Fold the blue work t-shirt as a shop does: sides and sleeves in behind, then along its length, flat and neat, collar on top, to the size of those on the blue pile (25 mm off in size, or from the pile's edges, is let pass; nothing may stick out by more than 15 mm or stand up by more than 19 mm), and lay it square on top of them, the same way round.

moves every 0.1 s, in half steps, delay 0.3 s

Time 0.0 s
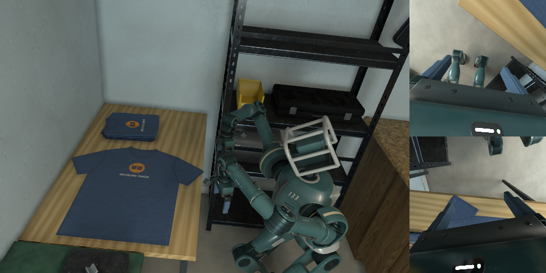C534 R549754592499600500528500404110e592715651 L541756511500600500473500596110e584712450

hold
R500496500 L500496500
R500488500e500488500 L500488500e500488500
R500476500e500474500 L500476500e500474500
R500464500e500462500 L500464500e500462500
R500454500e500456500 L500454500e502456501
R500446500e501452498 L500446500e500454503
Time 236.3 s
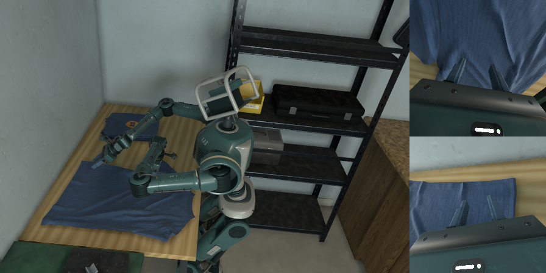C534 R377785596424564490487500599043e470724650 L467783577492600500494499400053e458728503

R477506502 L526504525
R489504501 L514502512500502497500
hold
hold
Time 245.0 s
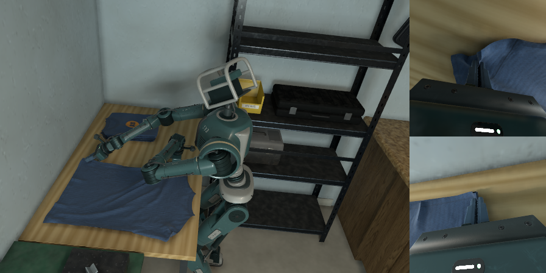C534 R361799623419559498497500600003e469738653 L492801623500597525498525403004e465745539

R501500527500502500500 L513500540521504500500
R501500527 L510500540521504500500
R500500524500502500500 L507500541520504498500
R501500527 L507502541520502498500
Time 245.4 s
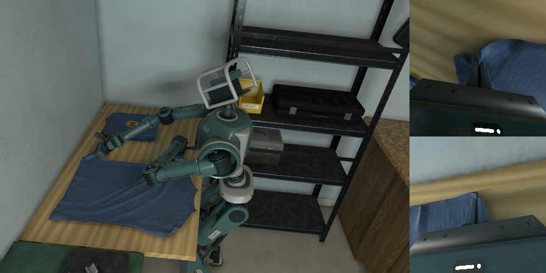C534 R361799628419559498498500600003e470738656 L495801630502593537496537407004e467749540

R502500528500502500500 L506500542520502498500
R501500530 L505500541517500499500
R502500528 L502500541517500499500
R502500528500502500500 L503502539516500500500
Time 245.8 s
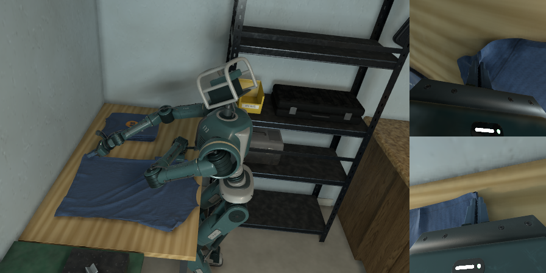C534 R362799633419559499499500600003e470738660 L497801639503587549495550413004e469753541

R502500528 L503502537514500499500
R502502523 L504502532511500499500
R502502520 L501502527510500501500
R501502514 L502502520508500499500
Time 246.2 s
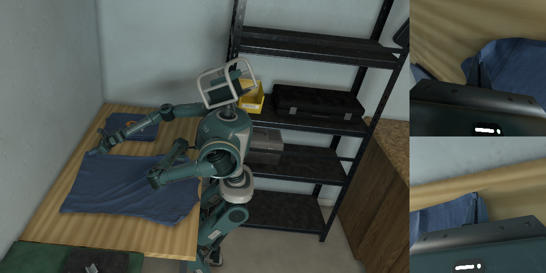C534 R362799639419559500500500600003e471737664 L497801647504581558495559419004e471756544

R501500511 L501500514
hold
hold
hold
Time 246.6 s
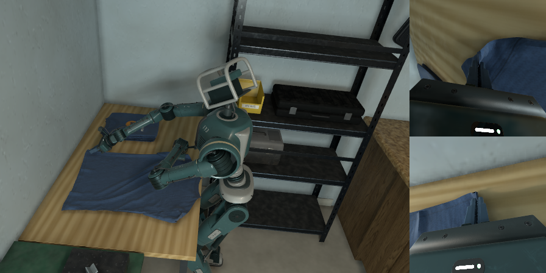C534 R362799643419559500501500600003e471737666 L497801652504578563495563422004e472758545

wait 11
R499500504502502501500
R498500509
R497500513 L497500500
R497500516499500502500
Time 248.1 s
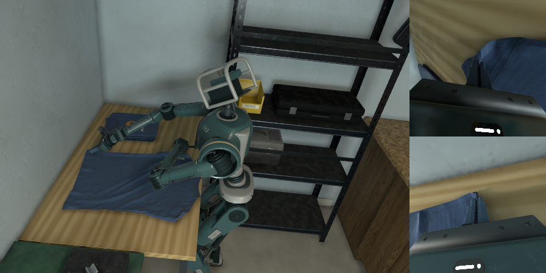C534 R362799643419559501501500600003e471737666 L497801652504578563495563422004e472758546

R495500522500502503500 L494500500
R493500523500502503500 L494500500
R493500523500502503500 L494500500
R495500527 L496500499
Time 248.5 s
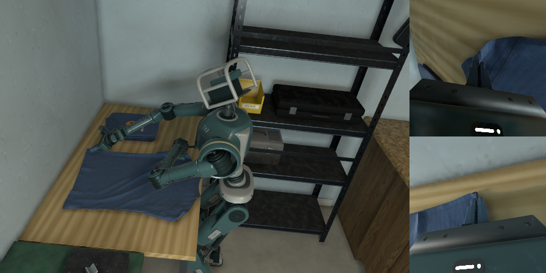C534 R361799646418558502502500600003e472738667 L497801652504578563495563422004e472757545

R495500527500502503500 L496500499
R495500525 L494500500
R494500519 L494500500
R494500519500502500500 L496500499
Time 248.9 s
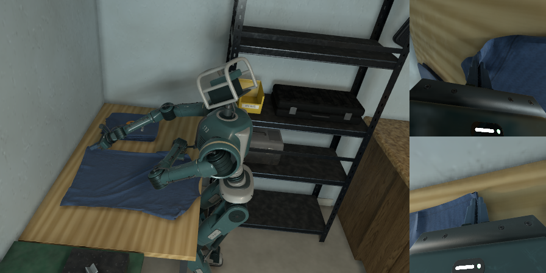C534 R360799652417556503503500600003e472738668 L495801652504578563495563422004e472757545

R497500513
R498500509502502501500
R499500504
R499500502
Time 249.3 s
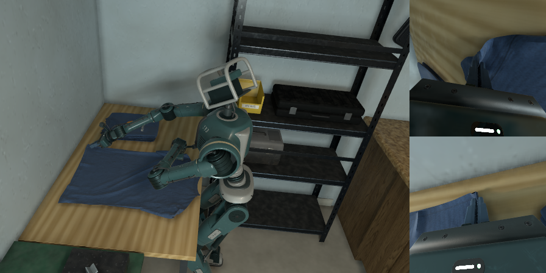C534 R359799656417556504504500600003e472738667 L495801652504578563495563422004e472757545

hold
hold
hold
R500496500 L498498499
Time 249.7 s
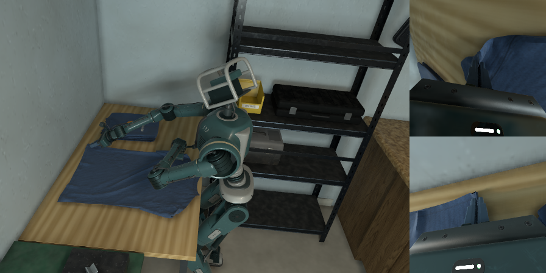C534 R359799656417556504505499600003e472739667 L495801652504578563495563422004e472757545

R501494498 L498492499
R500488497 L498488496
R501486496 L501484493
R502484491 L499482489497500500500
R503482490e501482511 L499480483
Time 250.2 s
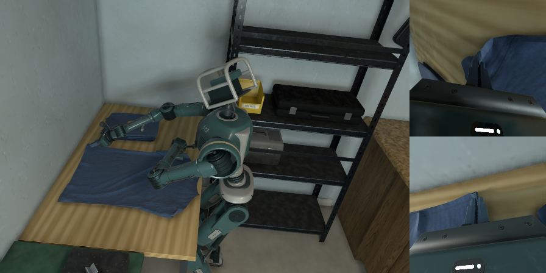C534 R359798656417556504505499600003e472738668 L495800651504578563495563422004e471756544

R502482486e498480506 L498480480497500500500
R502484483500498500500 L500484476497500500500
R501488480 L498488475496500499500
R503490481500498500500 L498490472496500499500
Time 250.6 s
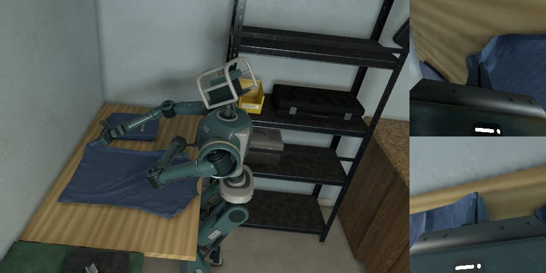C534 R360794653417556504505499600003e472735670 L494796647503579561495561421004e470754542

R503496479 L498494472497502500500
R501498477500498500500 L498498472496500502500
R500500476 L499500470
R501500477500498500500 L499502470497500500500
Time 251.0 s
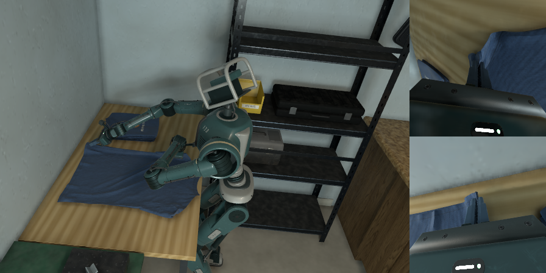C534 R360792649417556503503499600003e472733670 L494794642504581559495559419004e468752538

R500502479 L496504470
R498504480500498500500 L499504473497500500500
R499504483 L500504476
R500504484 L498504480
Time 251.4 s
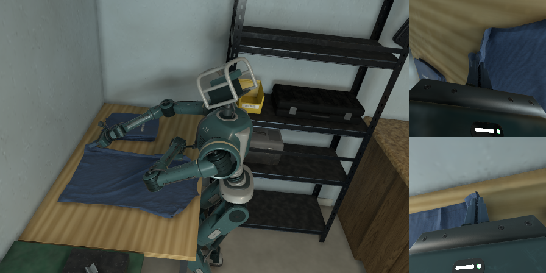C534 R360792645417556502502499600003e471733668 L494794636503582557495557418004e467751533

R499504489 L497504485
R501502493 L501502490
R500500497
L500500500
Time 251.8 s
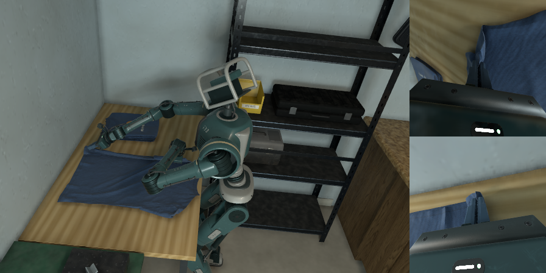C534 R360793641417556502502499600003e471734666 L493795631503583556495556418004e467751529

R500500500500498500500
hold
hold
hold
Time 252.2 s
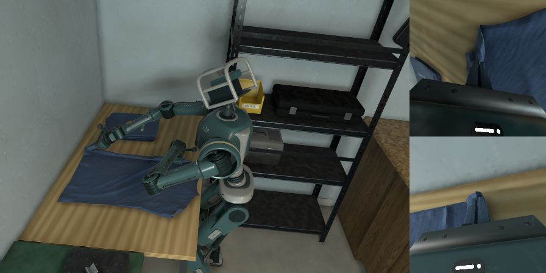C534 R360793641417556501501499600003e470734666 L493795631503583556495556418004e467751529

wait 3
R500502497 L500502494
R500502494 L499502492498500499500
R499504489 L499504486
R499504486 L498504480499500502500
R500504482500498500500 L498506475499500502500
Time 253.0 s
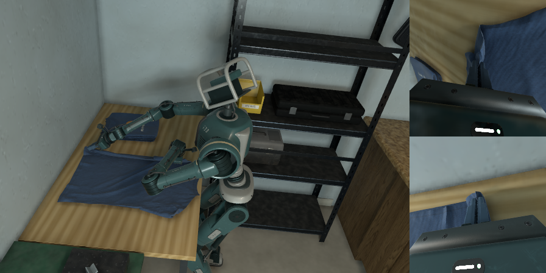C534 R360793640417556501501500600003e470734666 L493796630503583556495556417004e467751528

R498504480 L499504473497500500500
R498506480500498500500 L498506472
R498506477500496500500 L498506469497502500500
R498504475 L497506466
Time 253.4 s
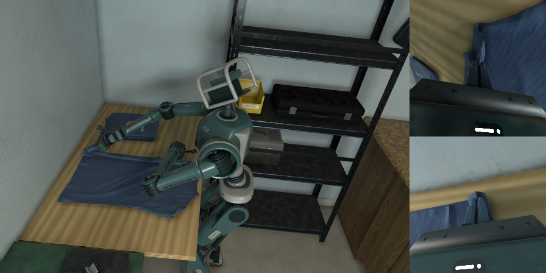C534 R360794637417556500500500600003e470735663 L493796626503583555495555417004e467751524

R500504476500498500500 L499506467497500500500
R500506476500498500500 L498506469
R498506475 L498506469497500500500
R498506475500498500500 L496506468497500500500
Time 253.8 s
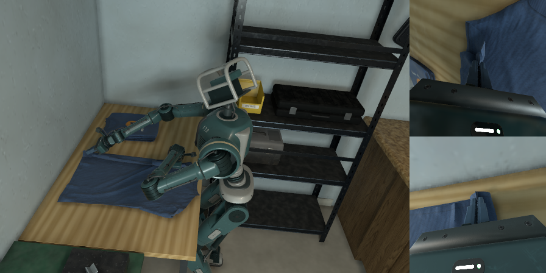C534 R360795633417556499498500600003e470736660 L493797619503584554495554416004e468750517

R500504476500496500500 L497506466497500500500
R500504476 L498504469497500500500
R498504477500498500500 L498504472497500500500
R498504477500498500500 L498504475
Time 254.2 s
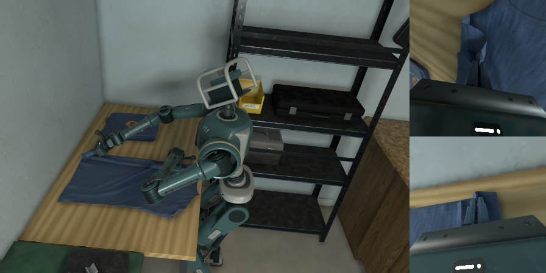C534 R360797627417556497496500600003e469738656 L492799612503585552495552415004e469749511

R499502483500498500500 L498504477497500500500
R500502487 L499504483
R499502492500498500500 L499502489
hold
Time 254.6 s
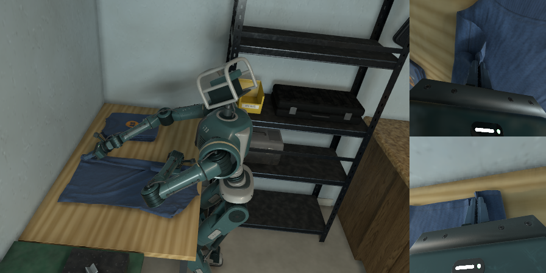C534 R359797623417556496495500600003e469739652 L492800607503586551495551414004e470747506

L501500498
hold
hold
hold
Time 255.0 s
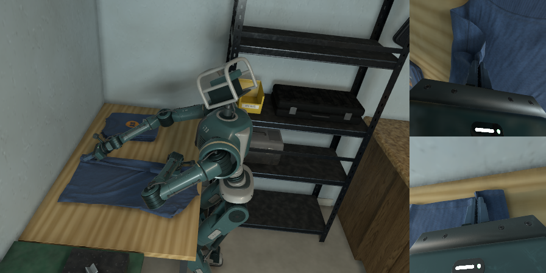C534 R359798621417556495494500600003e469739651 L492800605503587550495550414004e471747505

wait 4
R500500497 L500500497
R500500494 L500500494
R499500489 L499502489
R499502486500498500500 L499502486
R499502483 L499504483
R500504482500498500500 L499504483
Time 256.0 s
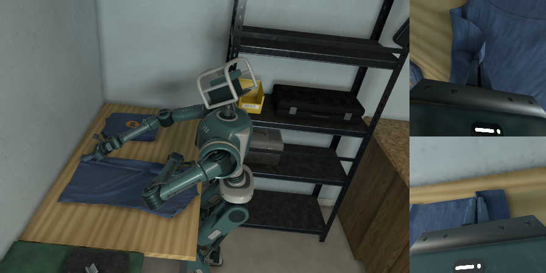C534 R359798620417556495494500600003e469739650 L492800604503587550495550414004e471747503

R500504479 L500504482
R498504480500498500500 L498506480
R499502483500496500500 L499506483
R500502484 L499506486
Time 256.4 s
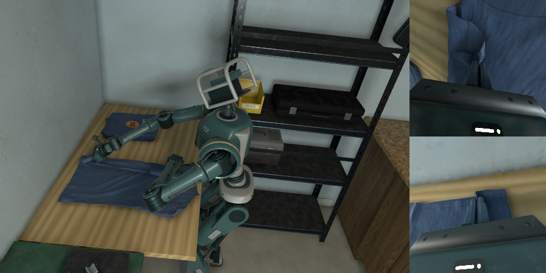C534 R359798616417556494493500600003e469740646 L491801599503587550495550414004e473746500

R499502489 L499504489
R499502492 L499504492
R500502494500498500500
hold
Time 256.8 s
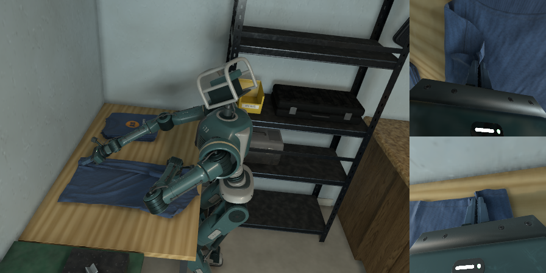C534 R359799613417556493491500600003e470741643 L491802597503587550495550414004e474746496

hold
hold
hold
hold
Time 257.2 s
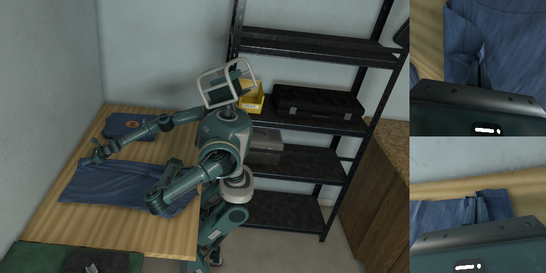C534 R359799612417556492490500600003e470741642 L491802596503587550495550414004e474746496

R501500496500500500510 L500498500500500500510
R501500490500500500517 L500496500500500500516
R500500487 L500494500
R500500487500500500511 L500494500500500500510
R500500487
R502500489500500500507 L500496500500500500504
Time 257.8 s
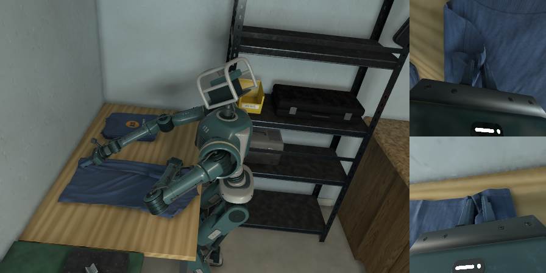C534 R359799611417556492490500600020e470741640 L491802596503587550495550414020e474745496

R502500491
R501500493 L500498500
R500498494
hold
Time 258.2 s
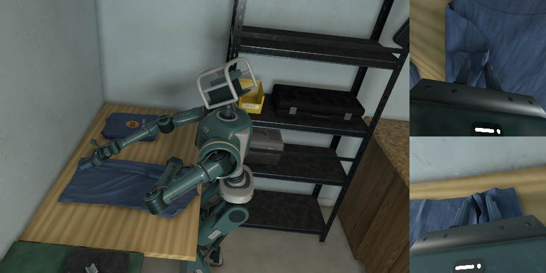C534 R360799609418556492490500600036e470741639 L491801596503587550495550414032e474745496

hold
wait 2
R501492498 L500488494
R503482497500500500503 L499474489498500499503
R507468495 L496458480497500500500
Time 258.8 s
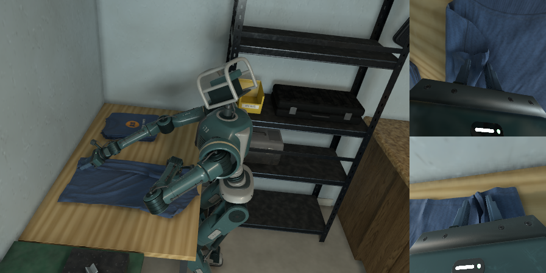C534 R360799608417556492490500600036e470741638 L491801596503587550495550414032e474745496

R514458493500500497500 L492446472496500502503
R526450494500500494500e487450558 L482442456493500502500
R541448498501502493503 L471444441489502504503
R556454503501502490500 L448454432482502511500
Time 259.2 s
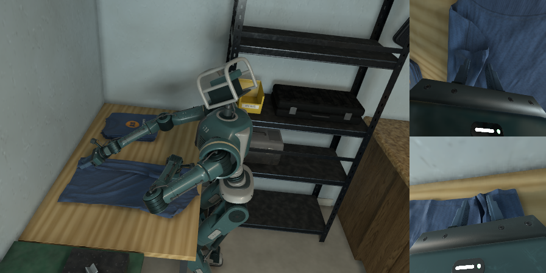C534 R361794607418556492490500600039e468737645 L491794593503587549495549413038e474739492

R566462506502502486500 L430466432480502517500
R572470509502502483500 L417476437480502520500
R576474507500502482500 L409480440480502523503
R583482505501504480500 L402486448479502524500
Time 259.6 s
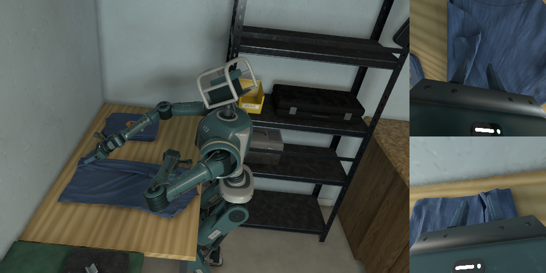C534 R372783607422562493491500600042e467726659 L480783579496592539490538408041e477727483

R588486502501504477503e508464536 L397490457481500526500
R595494494501504474500e508468528 L395494468484500528500e495480503
R602498485501502472500e509472523 L392498476485500529500
R606502475498502469500 L392498484487500528500
